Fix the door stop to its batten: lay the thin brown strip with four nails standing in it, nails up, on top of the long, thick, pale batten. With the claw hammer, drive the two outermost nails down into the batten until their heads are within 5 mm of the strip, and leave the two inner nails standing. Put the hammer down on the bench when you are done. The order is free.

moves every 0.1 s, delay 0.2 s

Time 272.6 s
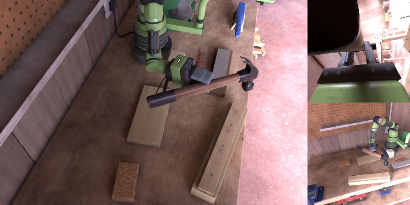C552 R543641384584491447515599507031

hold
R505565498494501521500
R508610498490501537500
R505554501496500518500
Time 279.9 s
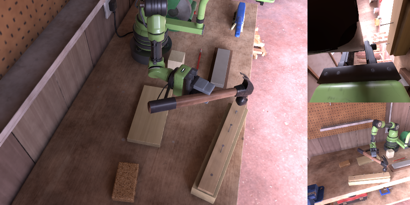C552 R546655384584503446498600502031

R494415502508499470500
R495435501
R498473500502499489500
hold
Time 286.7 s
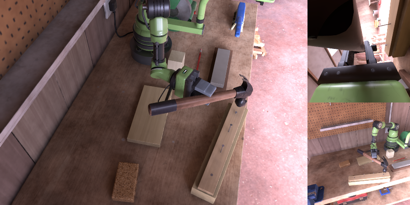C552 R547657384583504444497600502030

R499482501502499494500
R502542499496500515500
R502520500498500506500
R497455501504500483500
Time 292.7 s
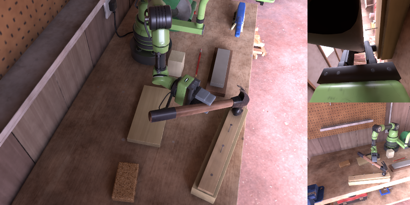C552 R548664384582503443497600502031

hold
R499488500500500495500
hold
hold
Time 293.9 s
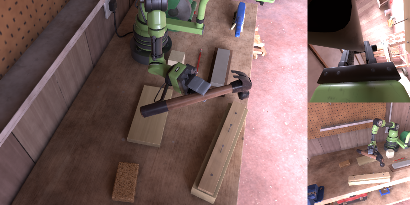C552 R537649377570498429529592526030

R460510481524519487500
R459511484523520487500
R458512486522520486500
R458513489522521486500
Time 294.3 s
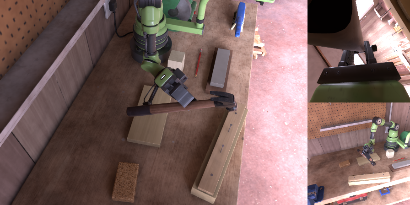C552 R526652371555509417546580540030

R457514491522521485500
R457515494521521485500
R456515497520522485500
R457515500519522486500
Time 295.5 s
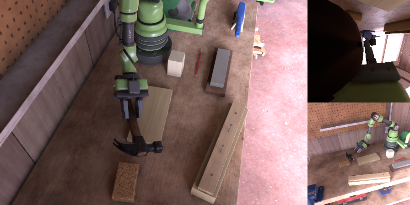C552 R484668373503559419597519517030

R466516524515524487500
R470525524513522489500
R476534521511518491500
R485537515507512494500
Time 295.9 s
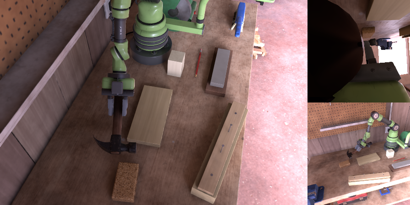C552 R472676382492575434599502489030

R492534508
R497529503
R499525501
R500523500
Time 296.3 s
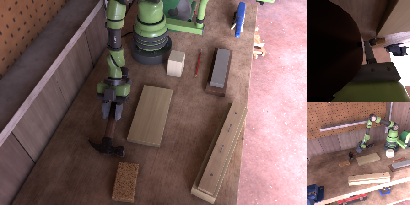C552 R469686385490578439598499482030

R500522501
R500515500
R500509500
hold
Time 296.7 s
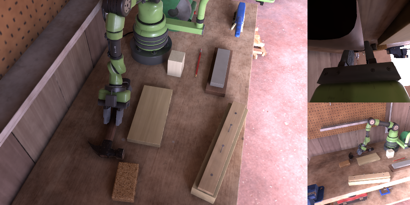C552 R469693385490577438598498482030

hold
hold
R500502500501500502526
hold
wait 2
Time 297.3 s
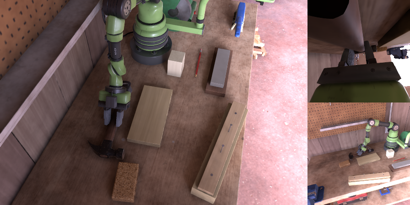C552 R469694385489578438598499482051

R500498500
R501491503
R501481506
R502468510
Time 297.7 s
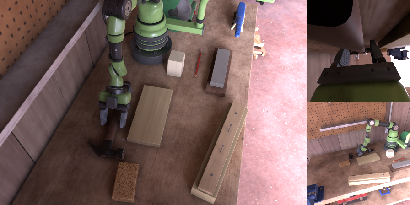C552 R469694385489578438598500482056

R502459513
R502460512
R502467510
R501479506
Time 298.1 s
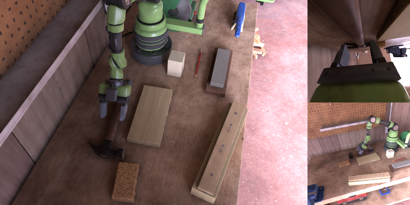C552 R469683388489578438598500482056

hold
hold
hold
hold
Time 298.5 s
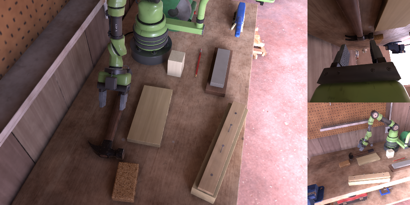C552 R470677390489578438598500482056

hold
hold
hold
hold
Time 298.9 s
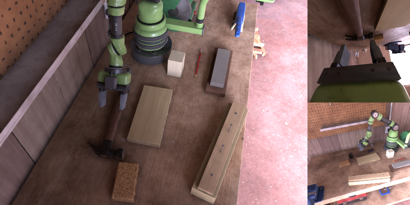C552 R470676390489578438598500482056

hold
hold
hold
hold
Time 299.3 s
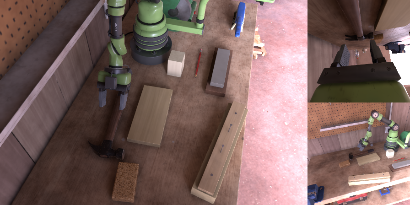C552 R470676390489578438598500482056

done
